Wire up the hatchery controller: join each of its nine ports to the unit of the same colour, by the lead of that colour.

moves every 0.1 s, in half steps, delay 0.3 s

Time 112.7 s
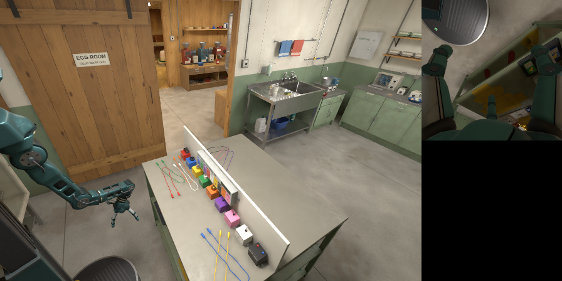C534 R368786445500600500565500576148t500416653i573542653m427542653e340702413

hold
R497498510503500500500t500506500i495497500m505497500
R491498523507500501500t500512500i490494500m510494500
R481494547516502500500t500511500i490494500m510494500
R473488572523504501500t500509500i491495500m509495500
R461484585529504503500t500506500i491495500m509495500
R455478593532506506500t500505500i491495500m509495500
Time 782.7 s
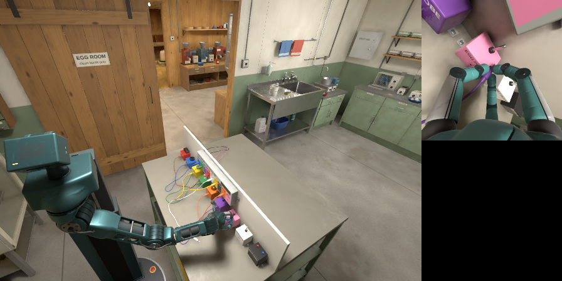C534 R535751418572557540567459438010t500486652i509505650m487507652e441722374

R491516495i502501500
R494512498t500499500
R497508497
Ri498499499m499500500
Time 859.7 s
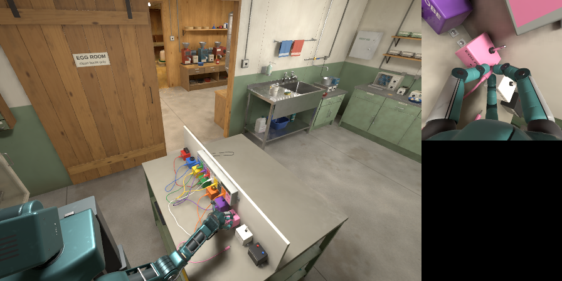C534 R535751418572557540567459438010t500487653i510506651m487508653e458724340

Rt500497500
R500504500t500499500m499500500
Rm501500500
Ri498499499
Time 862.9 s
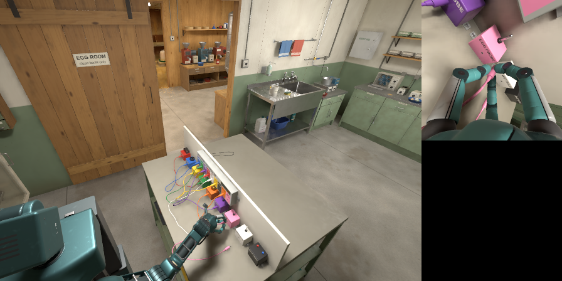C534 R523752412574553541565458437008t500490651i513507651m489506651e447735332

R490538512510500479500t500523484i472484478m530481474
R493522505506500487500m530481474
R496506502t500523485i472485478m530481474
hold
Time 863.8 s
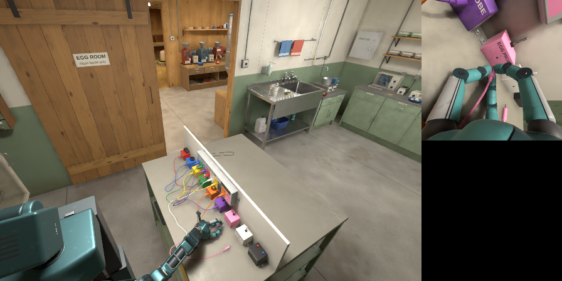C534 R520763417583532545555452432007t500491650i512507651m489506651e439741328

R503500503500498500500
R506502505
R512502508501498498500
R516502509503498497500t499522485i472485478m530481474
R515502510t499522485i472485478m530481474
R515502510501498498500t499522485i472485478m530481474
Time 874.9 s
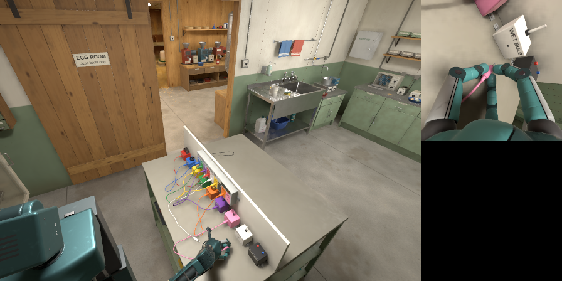C534 R529763385572557540567459438011t500485652i510506651m488507652e446741318

R498450533
R496460557
R494472584
R492482599
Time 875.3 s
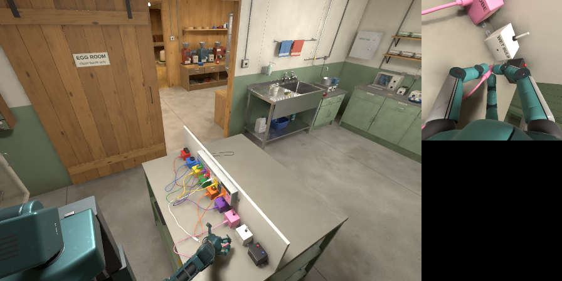C534 R529752387572557540567459438010t500485652i509505651m488507652e449739321

R492488596
R493490576m503497498
R495494543
R498498514
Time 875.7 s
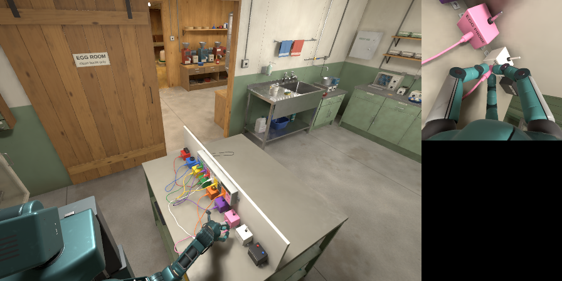C534 R527747405572557539567459438010t500485652i509505651m488507652e452732333

Rm503497499
Rm503497499
Rm503497499
Rm503497498
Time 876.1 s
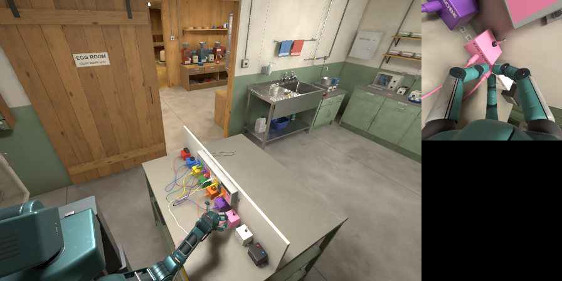C534 R527746413572557540567459438010t500485652i509505651m488507652e453730336

Rm503497498
Rm503497498
Rm502497499
R506500502m502497499
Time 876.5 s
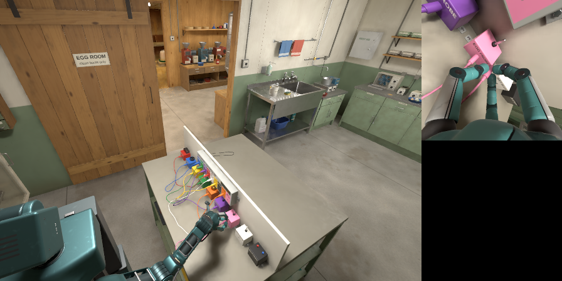C534 R527746413572557540567459438010t500485652i509505651m488507652e453730336

R513502506m502497499
R524506512m503496498
R531508516m503496498
R531508516m503496498
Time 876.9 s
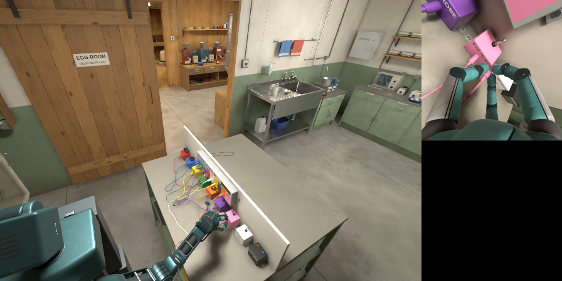C534 R527746413572557540567459438010t500485652i509505651m488507652e454729337

R524510512m502496498
R515508507m502496498
R507506504m502496498
R502506501m502496499
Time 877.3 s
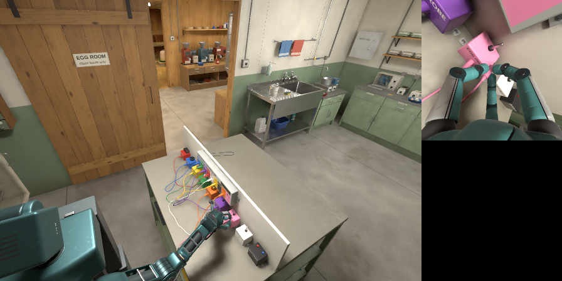C534 R533748417572557540567459438010t500485652i509505651m488507652e458724339

R500508500m502496499
R500510500m502496499
R500510500m502496498
Rm502496498
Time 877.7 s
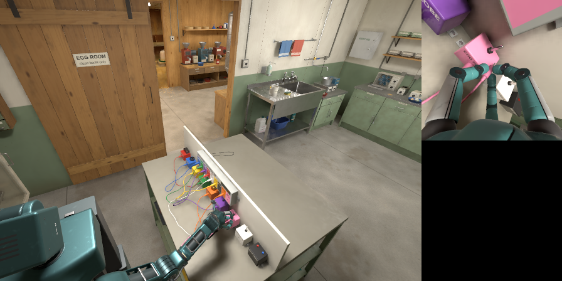C534 R535750417572557540567459438010t500485652i509505651m488507652e458724340

Rm502496498
Rm502496498
R498504499t500501500m502497499
R497508497m501499500
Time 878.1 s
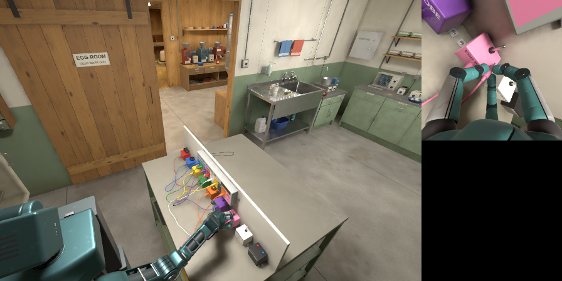C534 R535751418572557540567459438010t500485652i509505651m487507652e458724340

R494510495t500499500m499500500
R491514495t500498500i501501500
R491516495t500497500i502501500m498501500
R494512498
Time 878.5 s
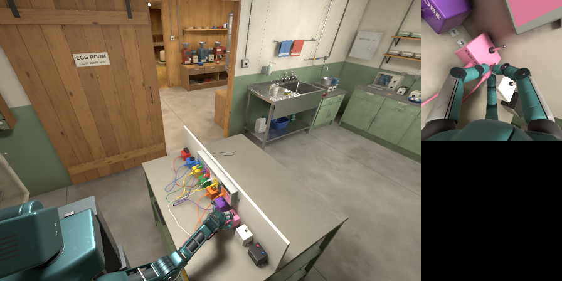C534 R535751417572557540567459438010t500486652i509505651m487507652e458724339

R497508497
hold
hold
Ri496498498
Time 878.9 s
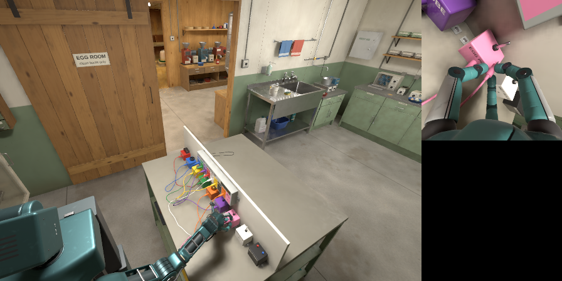C534 R533753417572557540567459438016t500483652i513507652m486508652e457726338

hold
Ri495497498
Ri495497497
Ri494497497
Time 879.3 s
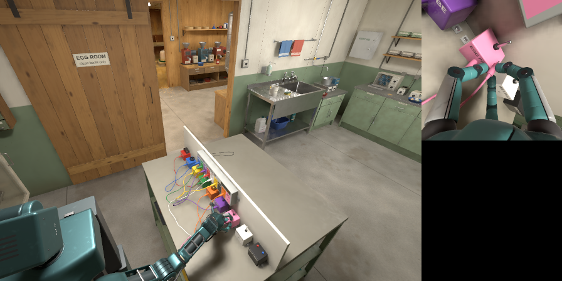C534 R533753416572557540567459438017t500483652i514508652m485509652e456726338

hold
Rt500499501i498499499
R499502502t500504501i501501501m504498500
R499500502i502501501
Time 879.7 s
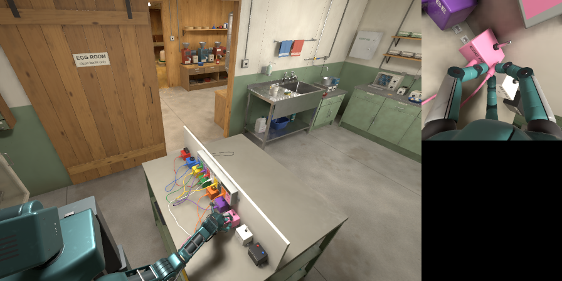C534 R533753416572557540567459438016t500483652i513508651m485509652e456726338

Rt500505500m504497500
Rt500506500m505497500
R500498500t500505498i495497498m505497497
R498496499t500509494i488493493m512493492
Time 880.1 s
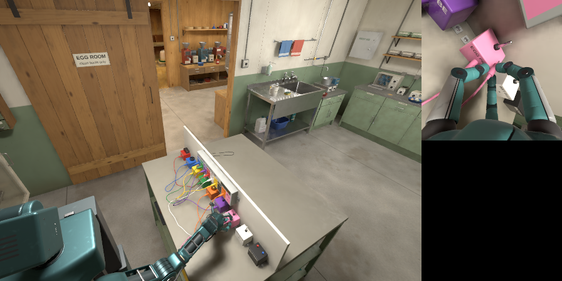C534 R533753416572557540567459438014t500486653i515509652m488507653e456726338

R497492497t500511493i485491492m515491490
R495490496m514492491
R487488494i487493493m513493492
R476488488
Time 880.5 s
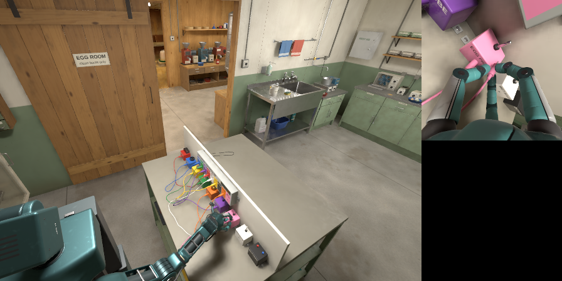C534 R533752416572557540567459438009t500489652i513508651m490506652e456726338

R466490481
R459496478
R466498481
hold
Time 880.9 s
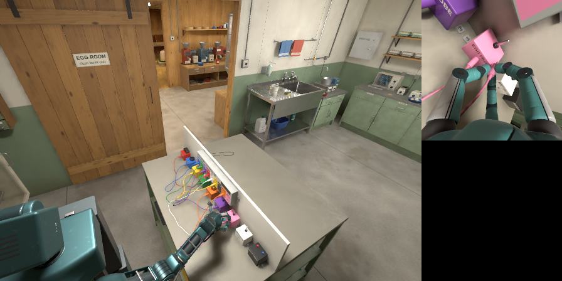C534 R528750414572557540567459438009t500489652i513507651m490506652e453729336

hold
hold
R500500500
hold
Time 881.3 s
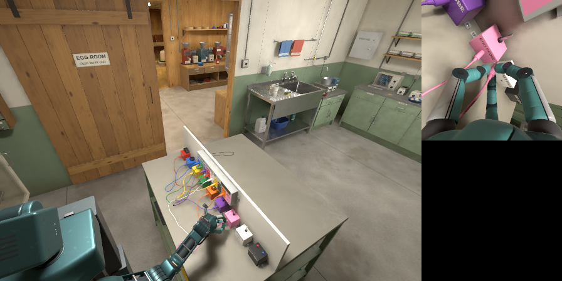C534 R524750411572557540567459438009t500489652i513507651m490506652e450733334

R497498497t500513493i484491490m517491489
R491490495t500520488i475486482m526486481
R482478493t500522487i473485480m527485479
R473462495501500496500i473485480m527485479
